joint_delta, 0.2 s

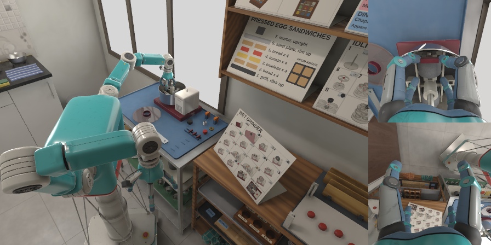R joints 9 147 9 107 -31 87 109, 315 -367 395, 0 0 -100, 0 100 0, 126, tips 0 -73 123, 72 0 123, 0 72 123, -72 0 123. L joints 71 98 -89 63 -75 78 60, 363 731 142, -7 11 -99, 17 98 10, 61, tips 0 32 123, 32 0 123, 0 -43 123, -42 0 123. Torso joints 417. Base. Camera 384 -833 1035, 5 78 -63, 100 -7 0

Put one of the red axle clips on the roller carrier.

Ri500500500r500500500 L500500500500500499500502t500501501i501500500m500498500r498500500 B500500500
